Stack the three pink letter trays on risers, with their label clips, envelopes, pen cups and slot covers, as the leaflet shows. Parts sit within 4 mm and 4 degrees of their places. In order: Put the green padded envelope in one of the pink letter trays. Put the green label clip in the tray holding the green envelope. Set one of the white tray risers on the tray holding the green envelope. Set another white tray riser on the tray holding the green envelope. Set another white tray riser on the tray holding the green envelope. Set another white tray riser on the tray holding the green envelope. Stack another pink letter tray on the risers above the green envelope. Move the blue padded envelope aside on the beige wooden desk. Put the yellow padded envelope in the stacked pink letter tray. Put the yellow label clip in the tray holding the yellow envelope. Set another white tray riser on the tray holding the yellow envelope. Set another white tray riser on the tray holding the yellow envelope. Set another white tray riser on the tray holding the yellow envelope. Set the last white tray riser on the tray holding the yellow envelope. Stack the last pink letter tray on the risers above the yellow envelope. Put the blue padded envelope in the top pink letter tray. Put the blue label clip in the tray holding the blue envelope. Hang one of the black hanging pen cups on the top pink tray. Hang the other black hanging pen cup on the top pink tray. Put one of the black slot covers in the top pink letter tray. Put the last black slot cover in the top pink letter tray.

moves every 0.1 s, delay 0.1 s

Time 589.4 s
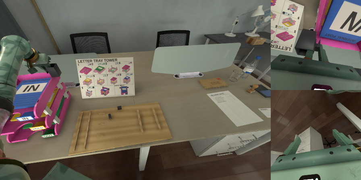C544 R587675233514590540406500534110e536598159 L369599393491589546401499483017e389573301 E520544

L502529499
L501534500
L498503503500500500500
hold
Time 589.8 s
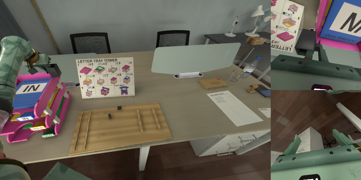C544 R587675233514590540406500534110e536598160 L369599392491588547401499483017e388574301 E520544

hold
hold
hold
L499510501
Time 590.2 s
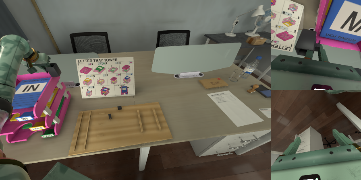C544 R587675232515590540406500534110e537598158 L370599392491588546401499483017e389573299 E520544

L499517500
L501520500498501501500
L502523499496501501500
hold
